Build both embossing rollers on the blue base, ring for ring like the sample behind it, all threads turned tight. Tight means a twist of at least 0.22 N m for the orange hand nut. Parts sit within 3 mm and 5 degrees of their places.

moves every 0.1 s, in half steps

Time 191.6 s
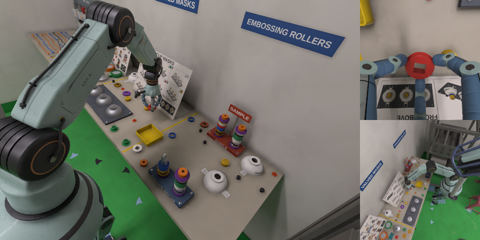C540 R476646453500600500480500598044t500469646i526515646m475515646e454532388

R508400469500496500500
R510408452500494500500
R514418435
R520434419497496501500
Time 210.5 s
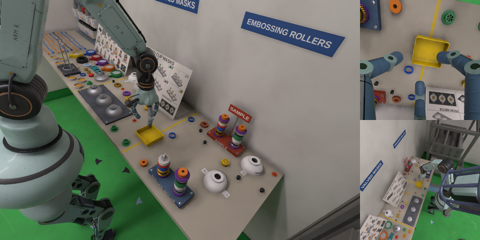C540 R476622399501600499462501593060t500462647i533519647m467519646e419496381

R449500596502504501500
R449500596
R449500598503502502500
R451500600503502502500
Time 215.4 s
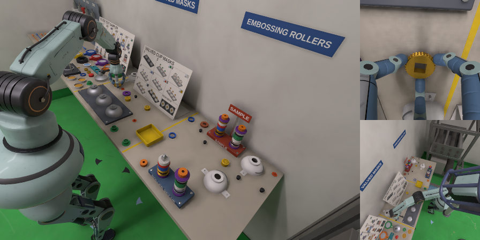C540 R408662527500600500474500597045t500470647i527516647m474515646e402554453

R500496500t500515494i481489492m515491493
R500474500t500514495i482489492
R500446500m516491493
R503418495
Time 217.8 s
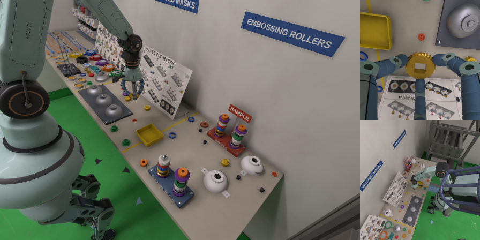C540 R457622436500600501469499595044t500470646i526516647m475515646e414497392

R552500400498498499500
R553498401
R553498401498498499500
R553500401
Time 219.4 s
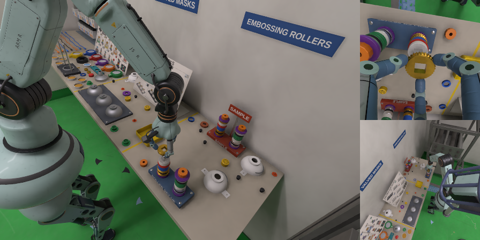C540 R499623357499600500464500593044t500470646i526516647m475515646e435502367

R504502493
hold
hold
R500508500500502500500
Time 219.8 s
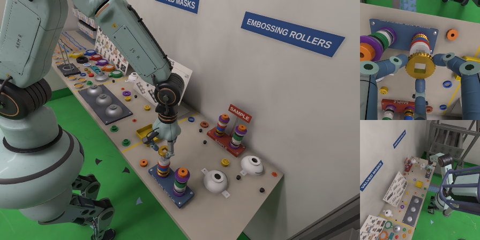C540 R499623356500600500464500593044t500470646i526516647m475515646e436502367

R500518500
R502522501500502500500
R502522501
R500520500
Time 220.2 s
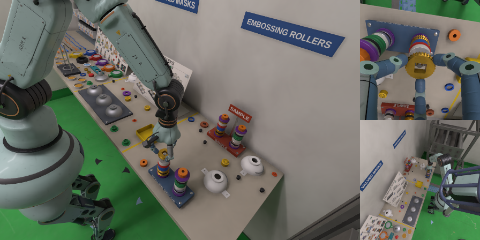C540 R500629356500600500465500594044t500470646i526516647m475515646e439504367

R500520500
R500522500
R500522500
R500514500
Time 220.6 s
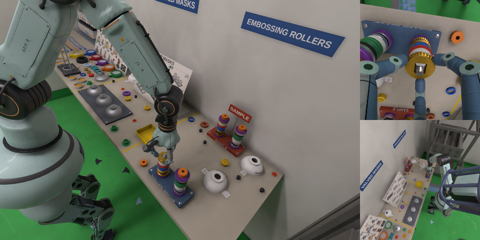C540 R500633356500600500465500594044t500470646i527515647m475515646e442506366

hold
Ri483488492m515491494
hold
R500500500t500510497i487491495m511493496
Rt500504499i495497499m504498499
Rt500499500i501501500m499501500
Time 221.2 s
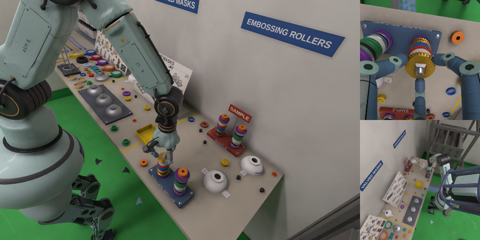C540 R500634356500600500465500594045t500469647i527516647m475515646e442506366

Rt500497500i503502500m498502500
Rt500495500i504502500m496503500
Rt500491500i508504500m492505500
Rt500493500i506503500m493504501
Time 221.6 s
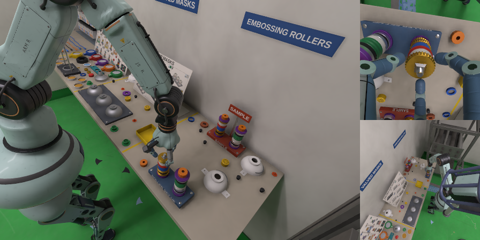C540 R500633356500600500465500594055t500464647i531518647m470518646e442506366

Rm495502500
hold
hold
R500496500
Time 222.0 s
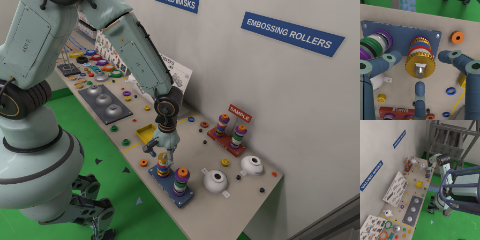C540 R500633356500600500465500594064t500460647i535520647m465520646e442506366

R500476500
R497454505i499500500
R484448532500498500500
R471454562500494500500
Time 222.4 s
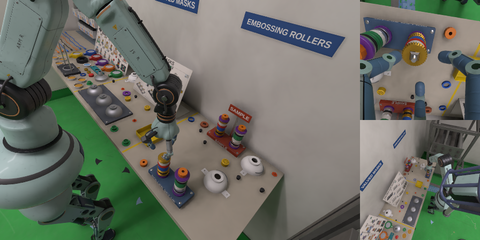C540 R498624361500600500464500593064t500459647i535520647m465520646e436502368

R460472586500492500500t500501500
R455492597500490500500
R453500601502490501500
R454500599502490501500
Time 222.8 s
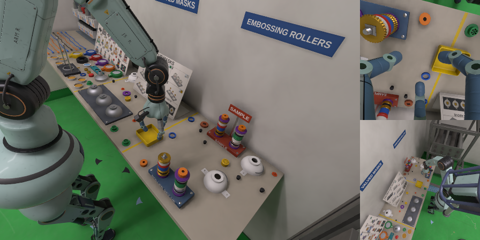C540 R489622379500600499458501591064t500460647i534520647m465520646e426498375

R453500601502490501500
R452502602502490501500
R454500602502492501500
R453502601502492501500
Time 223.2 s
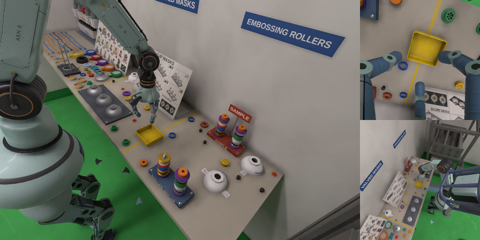C540 R478622401500600499452501588064t500460647i534520647m465520646e421496382

R454502599503490499500
R454500602503490499500
R454500602503490502500
R454500602503490502500
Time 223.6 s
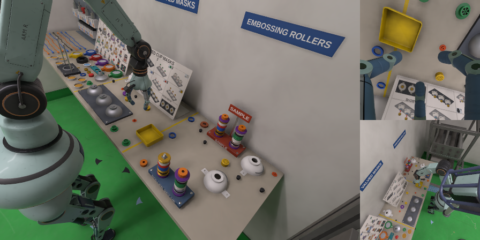C540 R466622426501600499445501583064t500460647i534520647m465520646e418497388

R454500602502490501500
R453502603502490501500
R454502602502492501500
R454502602502492501500
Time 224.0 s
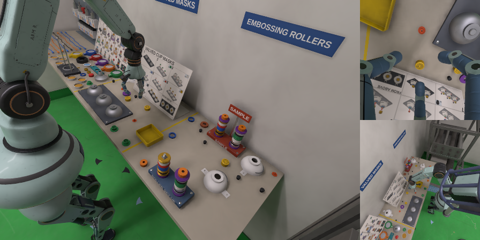C540 R457622445501600499440501580064t500460647i534520647m465520646e416499396

R453500601502490501500
R453500601502490501500
R453500601502490501500
R454502602502490501500
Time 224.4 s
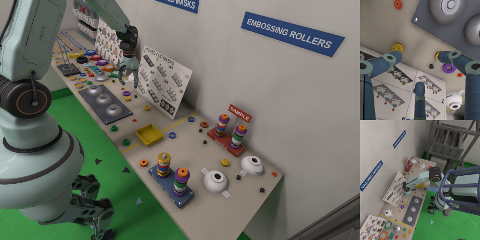C540 R445622470501600499433501575064t500460647i534520647m465520646e415504408

R454506602502490501500
R453514601502490501500
R455530597502490501500
R461546589502490501500
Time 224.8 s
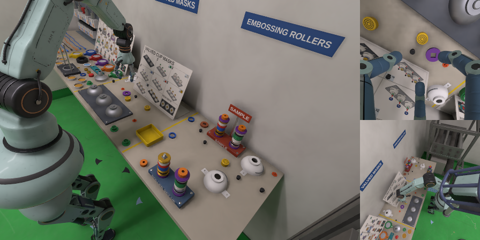C540 R435627491500600499428501569064t500460647i534520647m465520646e413513421

R467566576502490501500
R471584562503492499500
R481596543503492499500
R490600527503490499500
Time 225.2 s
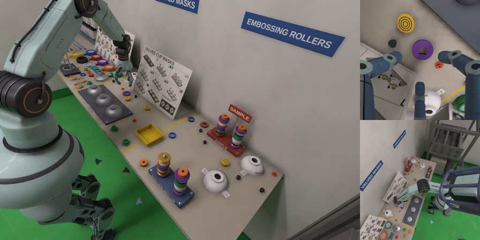C540 R429645503501600499423501564064t500460647i534520647m465520646e413527436

R497586512
R499566502502498501500
R501536498
hold
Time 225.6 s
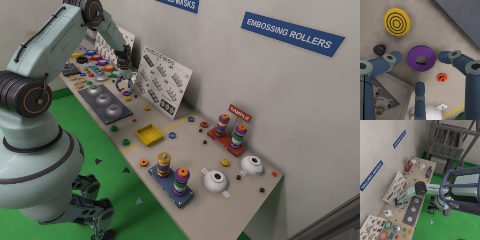C540 R429657504500600500422500563064t500460647i534520647m465520646e414536441

hold
hold
R497518501
R493532500
R496524499
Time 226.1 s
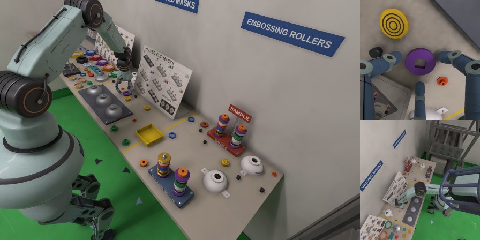C540 R428660504500600500422500563064t500460647i534520647m465520646e414538442

hold
hold
R500500500
Rt500506500i495497500m504498501
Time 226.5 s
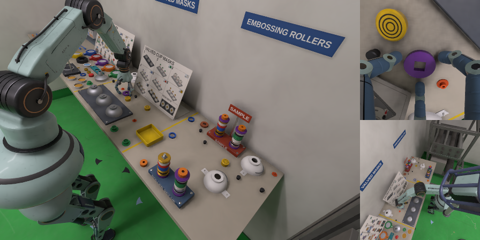C540 R428661504500600500422500563063t500460647i534520647m465520646e414538443

hold
Rt500506499m504498500
Rt500506500i495497500m505497500
Rt500505500i495497500m505497500
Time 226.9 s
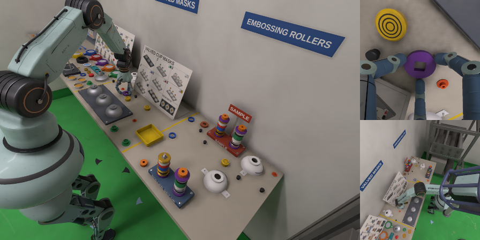C540 R428661504500600500422500563052t500467646i529517647m470518647e414538443

Rt500505500i495497500m505497500
Rt500500499i499499500m502499500
Rt500505498i493495497m507496497
Rt500506498i491495497m508496497
hold
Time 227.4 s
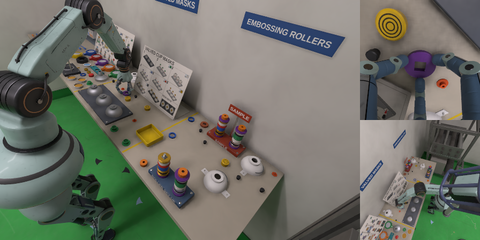C540 R428661504500600500422500563040t500472646i525514646m475514646e414538443

Rt500504499i493496498m506497498
Rt500504499i493496498m507496498
Ri492496497m508496497
R500498500t500505499i491495497m509495497
R500476500t500506498i490494496m510494496
R498448499t500507498i489494496m511494496
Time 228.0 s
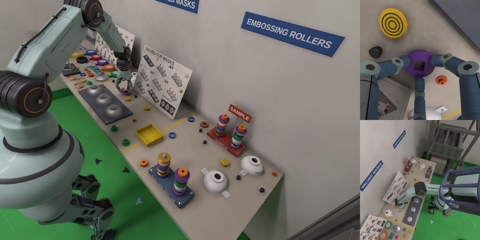C540 R428657504500600500422500563038t500474646i524513646m475514646e414537442

R501420496500504500500t500509497i488494495m512494495
R505400489500506500500i487493494m513493494
R510396478500508500500t500510496i486492494m514492494
R516398465500510500500i485492494m515492494
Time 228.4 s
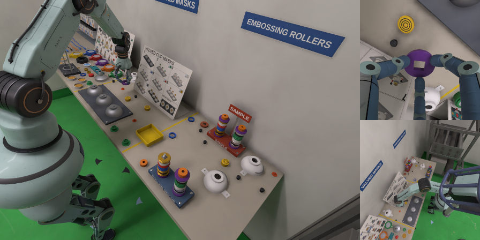C540 R429639502500600501425500566038t500474646i524513646m475514646e412524433

R525410447499510502500
R533424431499510502500
R540444418498510499500
R543460409498508499500
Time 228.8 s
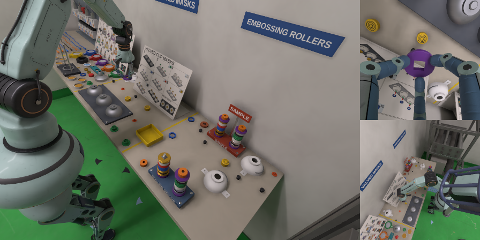C540 R437621485500600501431500572038t500474646i524513646m475514646e413510419

R545476403499508502500
R546488401499510502500
R546496401498510499500
R549498400498510499500
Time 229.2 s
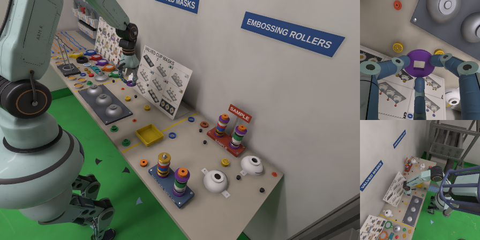C540 R446619466500600501435499576038t500474646i524513646m475514646e414502405

R548500398498510499500
R547500399498510499500
R546500401498510499500
R547500399497510501500
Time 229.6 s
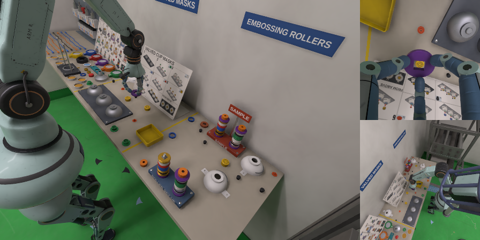C540 R458619441500600501442499581038t500474646i524513646m475514646e415498394

R546500401497508501500
R548500402498508499500
R549500400498510499500
R547500399498510499500
